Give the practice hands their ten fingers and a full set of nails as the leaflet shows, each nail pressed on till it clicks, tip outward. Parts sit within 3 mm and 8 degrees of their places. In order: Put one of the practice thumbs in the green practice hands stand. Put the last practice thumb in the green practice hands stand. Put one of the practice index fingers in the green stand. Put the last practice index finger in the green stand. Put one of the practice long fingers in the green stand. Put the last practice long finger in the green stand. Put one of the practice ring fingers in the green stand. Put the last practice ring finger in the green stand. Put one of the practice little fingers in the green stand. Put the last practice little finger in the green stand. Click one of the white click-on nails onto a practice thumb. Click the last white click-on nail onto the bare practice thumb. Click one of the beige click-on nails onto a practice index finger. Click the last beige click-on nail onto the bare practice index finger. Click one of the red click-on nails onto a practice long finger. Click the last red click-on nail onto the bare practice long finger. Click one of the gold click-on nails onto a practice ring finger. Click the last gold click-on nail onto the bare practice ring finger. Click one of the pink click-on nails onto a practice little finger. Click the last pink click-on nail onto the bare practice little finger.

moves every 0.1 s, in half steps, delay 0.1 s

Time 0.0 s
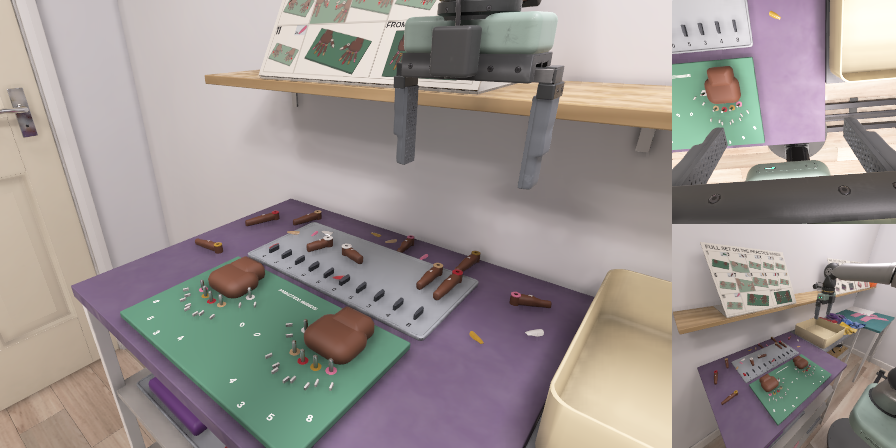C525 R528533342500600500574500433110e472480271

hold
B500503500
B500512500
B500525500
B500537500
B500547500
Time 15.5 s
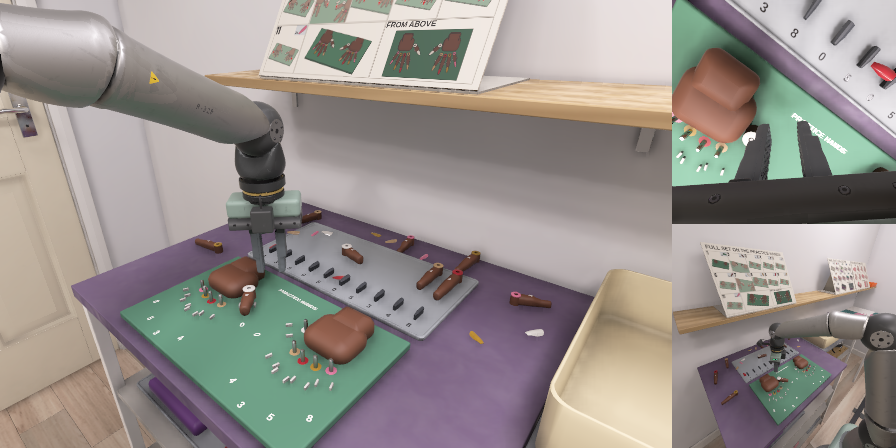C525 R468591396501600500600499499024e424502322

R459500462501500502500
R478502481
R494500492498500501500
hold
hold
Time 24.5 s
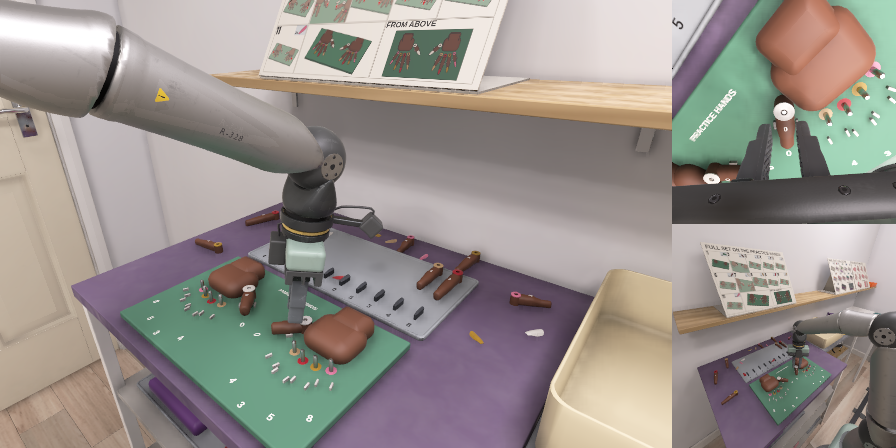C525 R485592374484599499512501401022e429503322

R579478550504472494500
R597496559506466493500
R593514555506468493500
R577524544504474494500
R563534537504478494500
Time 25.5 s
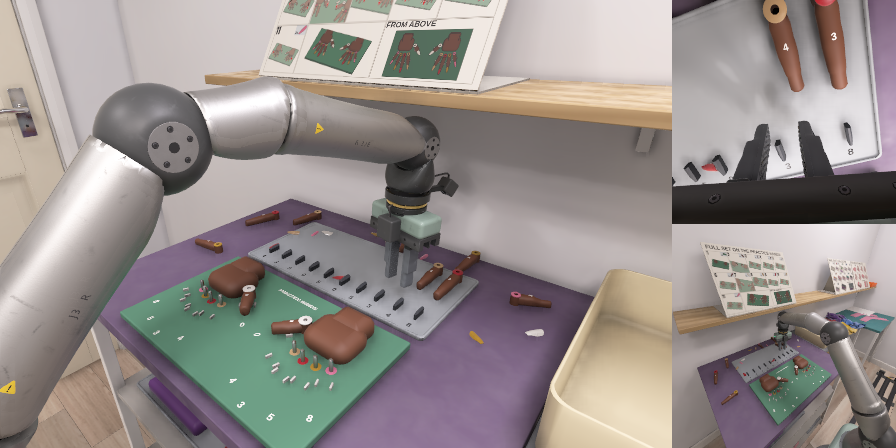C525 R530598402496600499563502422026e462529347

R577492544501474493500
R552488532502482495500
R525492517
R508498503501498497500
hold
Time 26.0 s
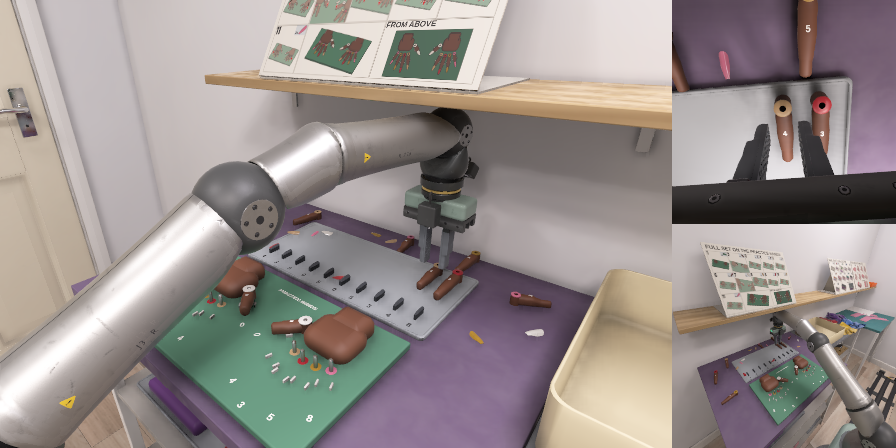C525 R542597409500600500574500433026e472544353

R500498500
hold
hold
R500516500
R500530500
R500530500
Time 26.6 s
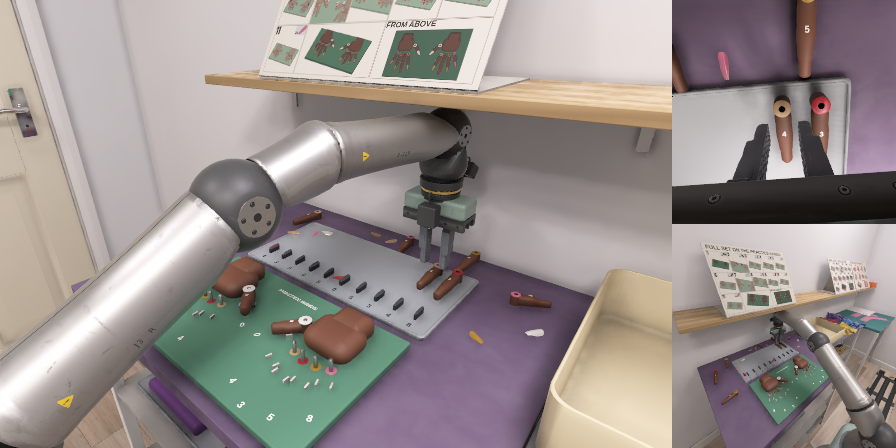C525 R542599409500600500574500432026e471544353

R498524501
hold
R500504500
hold
R500500500500500500474
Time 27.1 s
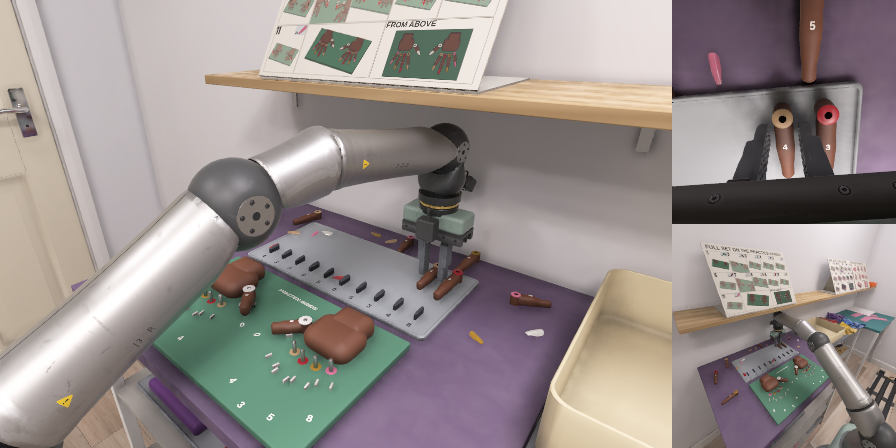C525 R542603409500600500574500432026e471544353

R500500500
hold
hold
R500490500
R500472500
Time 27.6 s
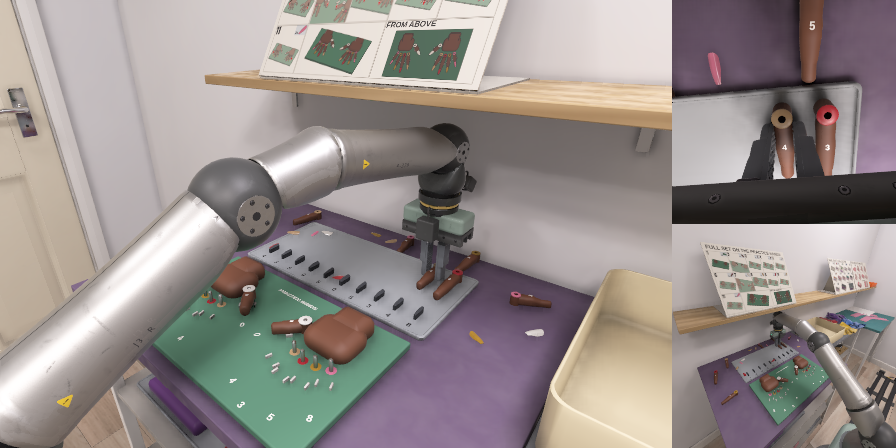C525 R542602409500600500574500432016e471544353

R493468494503500497500
R480482485511502491500
R468492477516504486500
R460488470519506483500
R454476466522506481500
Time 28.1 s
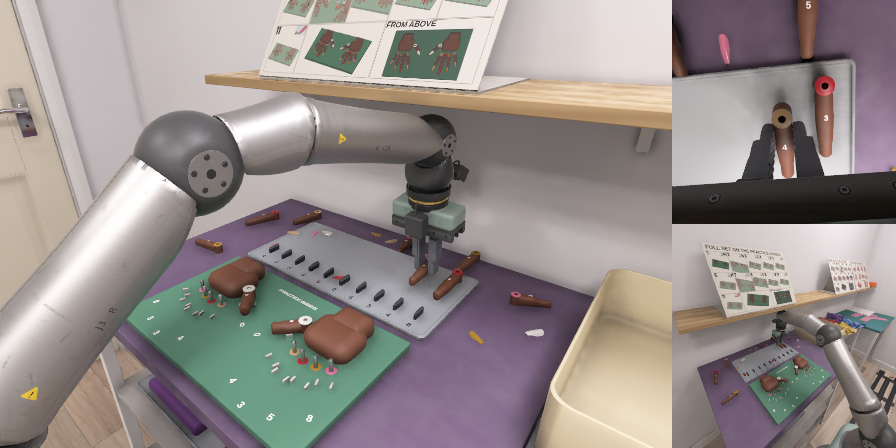C525 R536598405510599511572500430016e460525343

R453460464522506481500
R457450467521506484500
R457450469516504486500
R453460464513504490500
R448476462509506496500
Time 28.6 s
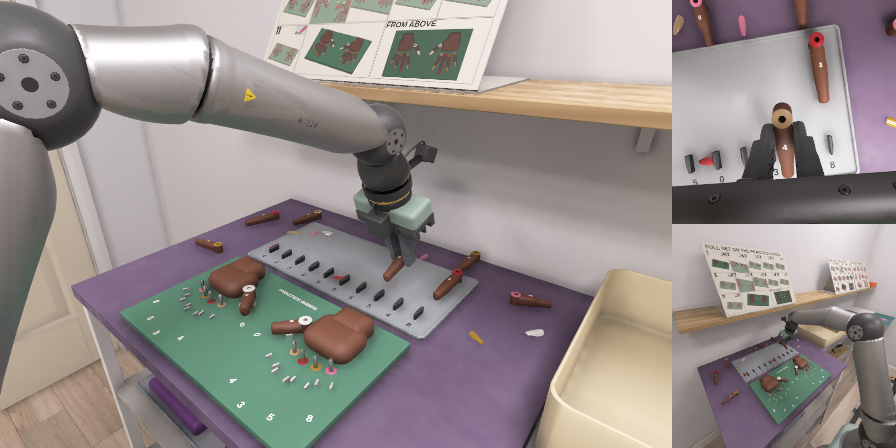C525 R522585394526592529568503427016e439507326

R444490455506506499500
R442500454504506500500
R439500453504508500500
R437500454501508502500
R438500451498506505500
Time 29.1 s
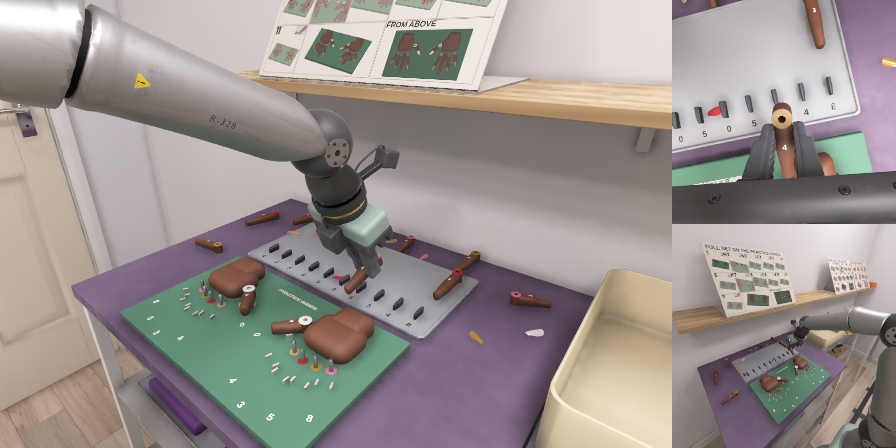C525 R507584382528591530563506423016e423500313

R438500449492506512500
R435502448484506518500
R434502446478506523500
R434502446475506527500
R434502446473508528500
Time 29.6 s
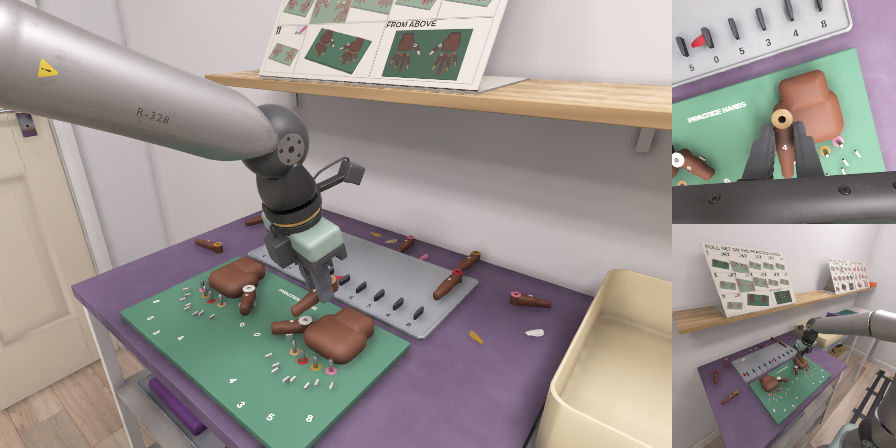C525 R489585367514598515558505418016e414498305

R436504450472508526500
R452514462480504520500
R476532480490502511500
R491542495
R498542501
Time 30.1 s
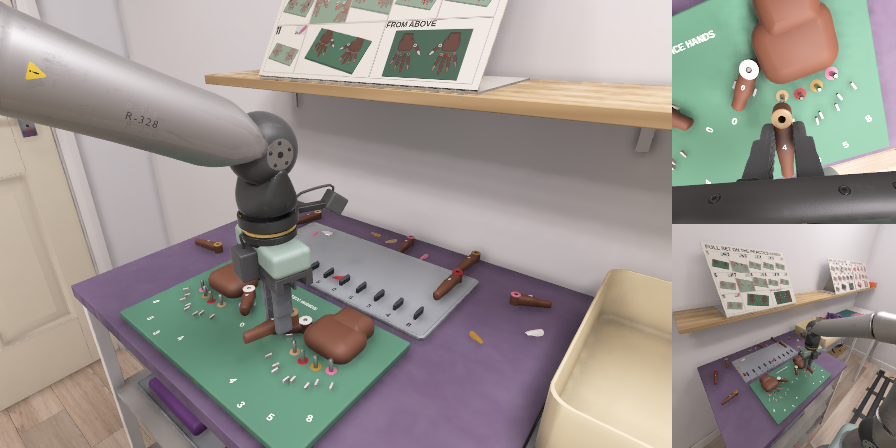C525 R479592359500600500554500416016e414498306

R500530500
hold
R500502500
hold
hold
R500500500
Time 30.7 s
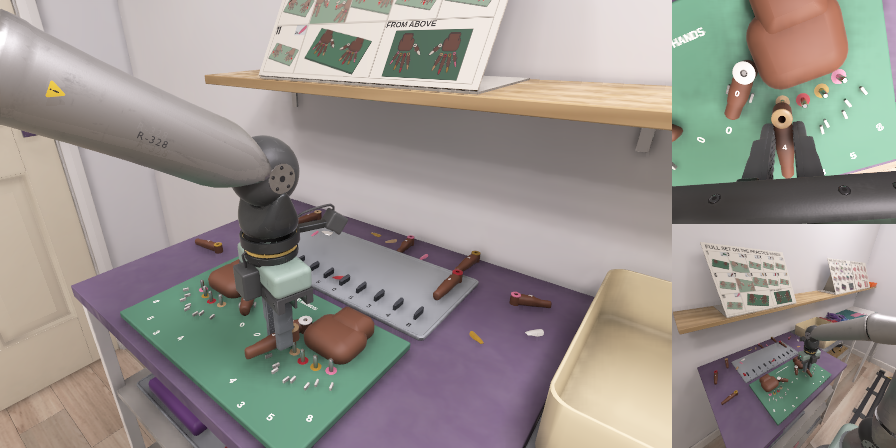C525 R479595359500600500554500416016e415499307

R500502500
R500504500
R500506500
R500506500
R500506500
R500508500
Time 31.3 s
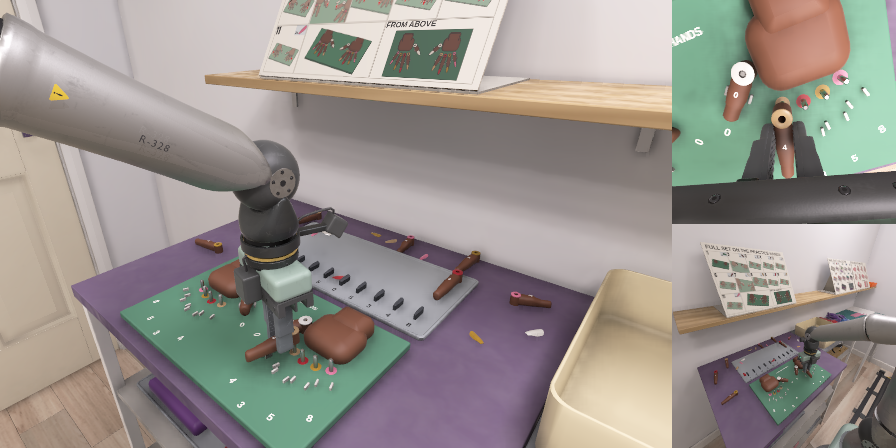C525 R479596359500600500554500416016e416499307

R500510500
R498512501
R498510501
R500512500
R500512500
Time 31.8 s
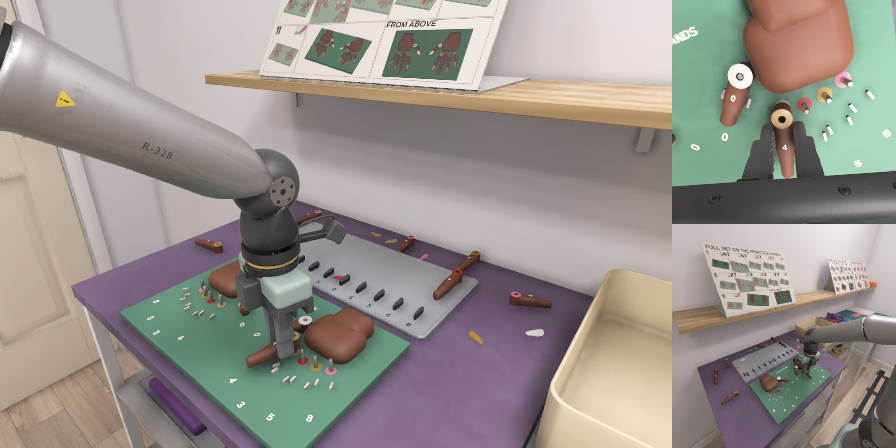C525 R479600359500600500554500416016e417499308

R500510500
R498506501
R498504501
hold
hold
R500502500500500500514
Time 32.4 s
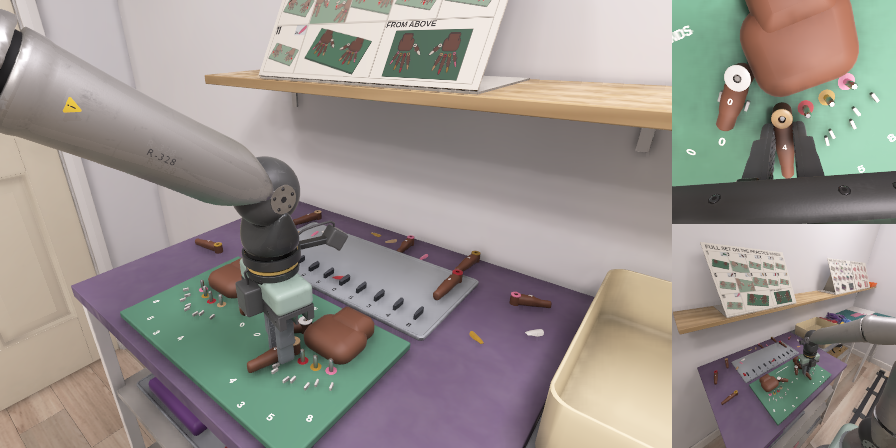C525 R479601359500600500554500416016e418499309

R500500500500500500506
R500500500
hold
R500496500
R500476500
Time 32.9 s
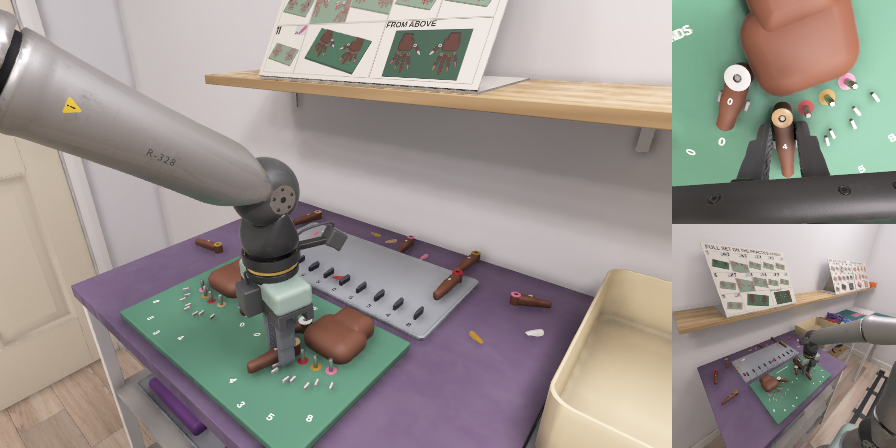C525 R479601359500600500554500416022e417499308

R499462513
R500474568502500495500
R502492622505500491505
R502500635505500491500
R500500627505500491500
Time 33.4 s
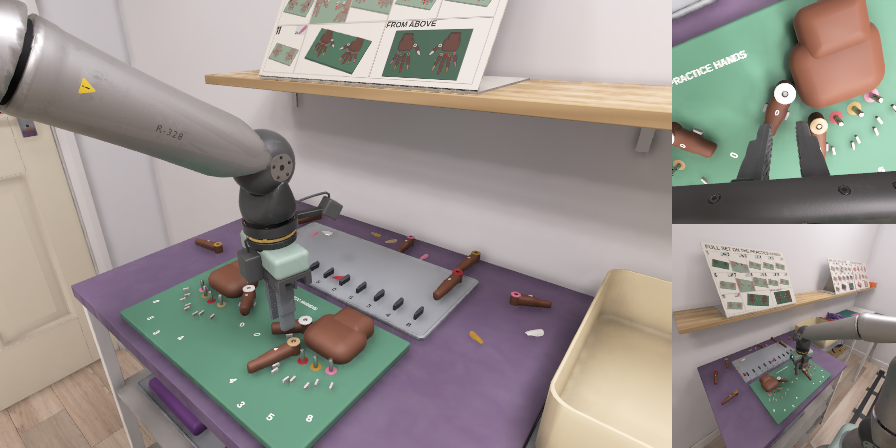C525 R479595377504600502554500416027e422500316

R500500625507500492500
R501500624507500492500
R501500624507500490500
R501502624505500491500
R501500624505500491500
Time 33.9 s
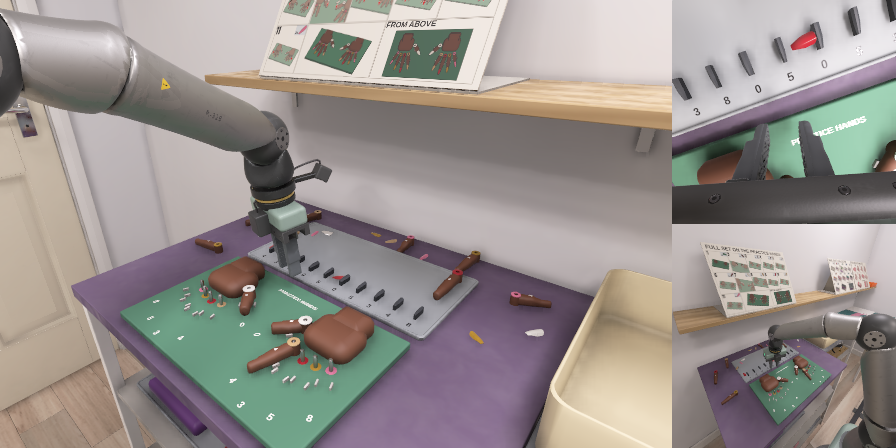C525 R479595415512599507553499415027e431507336

R502500626507500490500
R501500624507498490500
R501502624507498490500
R501504624507500492500
R503504624507500492500
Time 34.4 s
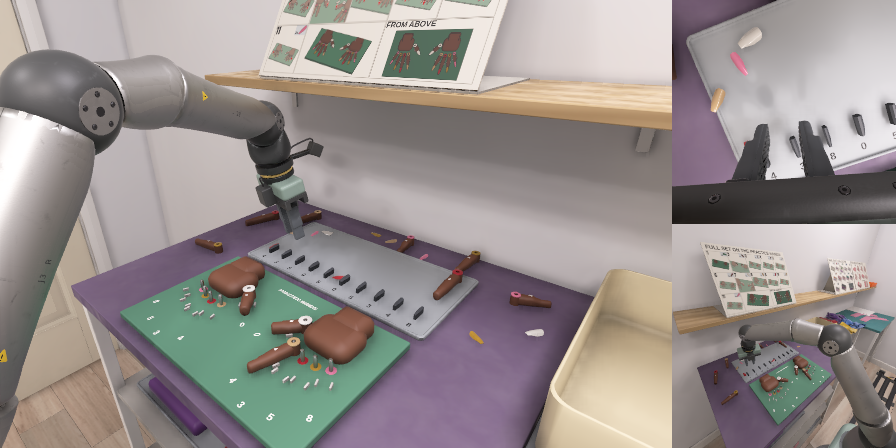C525 R478595446519597512554499416027e435523359

R503502617507500490500
R502500607505500491500
R501506581504500494500
R502516554505500496500
R503510525
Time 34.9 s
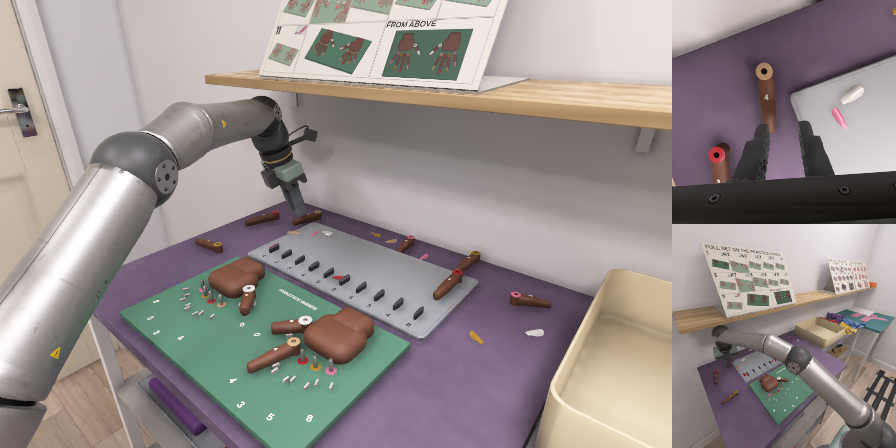C525 R478596473525596515553500416027e436546379

R503504507
hold
hold
R503516503
R509532505
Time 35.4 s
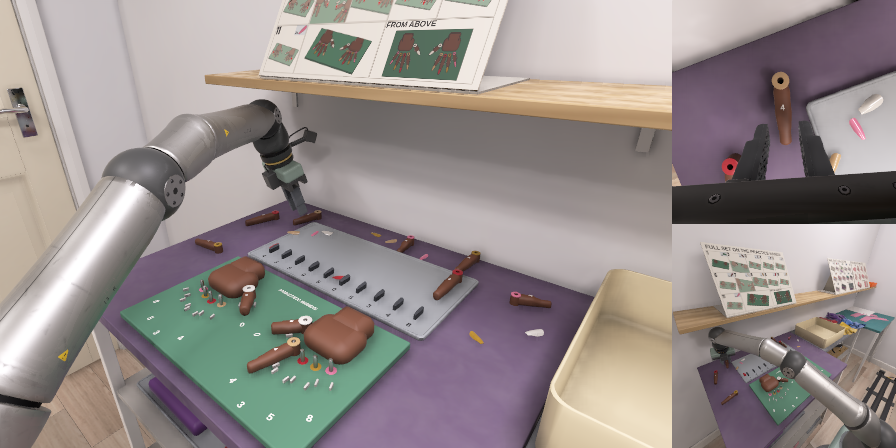C525 R479598476526595517554500416027e436547380

R510536507
R509524505
R503514503
R502506499500502500473
hold
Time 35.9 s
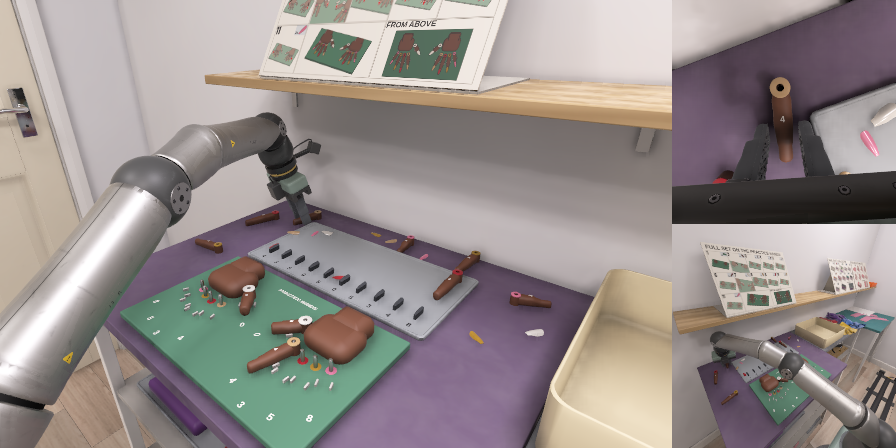C525 R480604477526595516553500415017e437550381

hold
hold
R500494500
R500472500
R498450496500498500500
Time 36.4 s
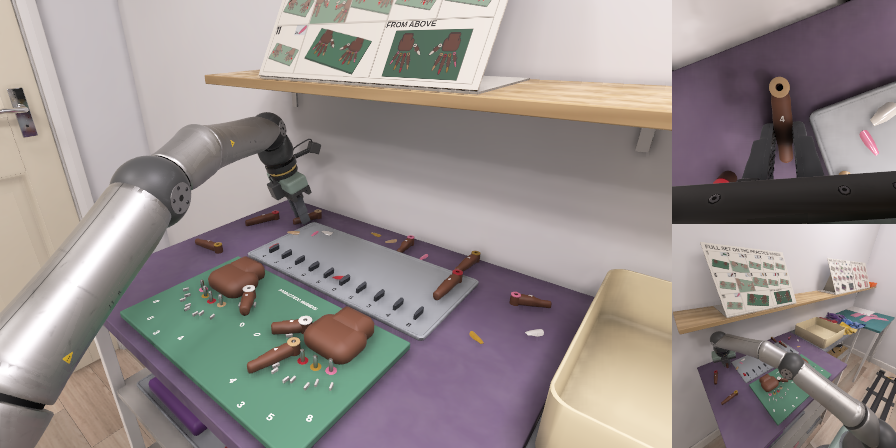C525 R480602477526595516553500415016e437550381

R489454476500496500500
R482472451500492500500
R473480425498488501500
R465486408498486501500
R459476395498484501500
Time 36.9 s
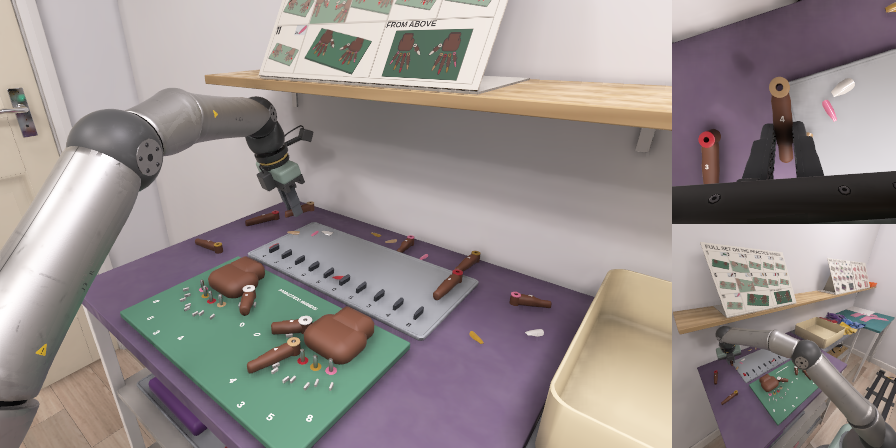C525 R474593458525595519561500421016e433527365

R458466387498482501500
R457474381499480503500
R455490376497480503500
R455498376496480502500
R454500378498480501500
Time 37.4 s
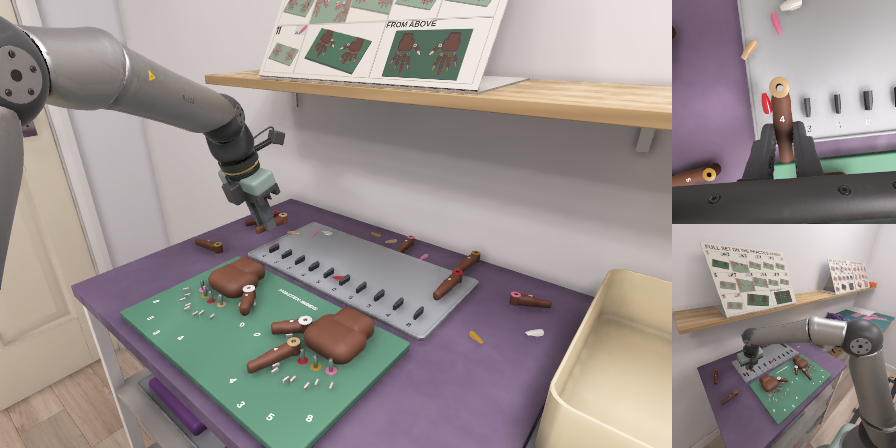C525 R462589425520595523575500434016e424505333

R453500376498480501500
R455500376498482501500
R455500376498482501500
R455502380498480501500
R461506395498482501500
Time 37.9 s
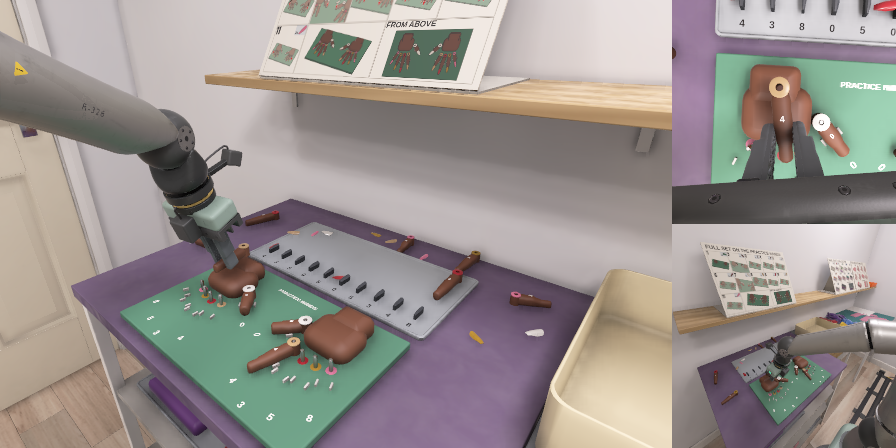C525 R450589391516595527586500449016e408498302

R471512417500486500500
R481524447498492501500
R489534476
R498526495
hold
